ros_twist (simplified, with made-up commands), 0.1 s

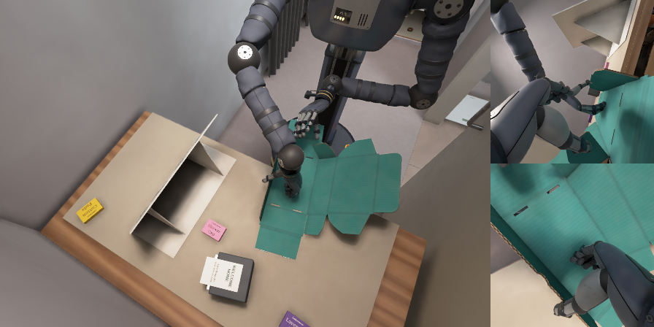R 568 -47 874, 23 -54 -81, -32 75 -58, 81, tips 15 -4 124, 21 90 126, 4 93 125, -13 91 122, -28 93 108. L 369 -10 921, 81 29 -51, -57 59 -57, 88, tips 15 5 124, 21 -98 126, 4 -98 125, -12 -99 121, -28 -98 105. Base. Camera 946 64 1782, -40 -24 -89, -41 91 -7

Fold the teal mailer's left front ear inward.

right_twist: {linear: {x: 0.000, y: 0.000, z: 0.000}, angular: {x: 0.00, y: 0.00, z: 0.00}}
right_gripper: {position: 0.084}
right_thumb: {thumb_x: 0.000, thumb_y: 0.000, thumb_z: 0.000}
right_index: {index_x: 0.000, index_y: 0.000, index_z: 0.000}
right_middle: {middle_x: 0.000, middle_y: 0.000, middle_z: 0.000}
right_ring: {ring_x: 0.000, ring_y: 0.000, ring_z: 0.000}
right_little: {little_x: 0.000, little_y: 0.000, little_z: 0.000}
left_twist: {linear: {x: -0.039, y: -0.177, z: -0.023}, angular: {x: -0.01, y: -0.02, z: 0.05}}
left_gripper: {position: 0.088}
left_thumb: {thumb_x: 0.000, thumb_y: 0.000, thumb_z: 0.000}
left_index: {index_x: 0.000, index_y: 0.000, index_z: 0.000}
left_middle: {middle_x: 0.000, middle_y: 0.000, middle_z: 0.000}
left_ring: {ring_x: 0.000, ring_y: 0.000, ring_z: 0.000}
left_little: {little_x: 0.000, little_y: 0.000, little_z: 0.000}
cmd_vel: {linear: {x: 0.000, y: 0.000}, angular: {z: 0.00}}
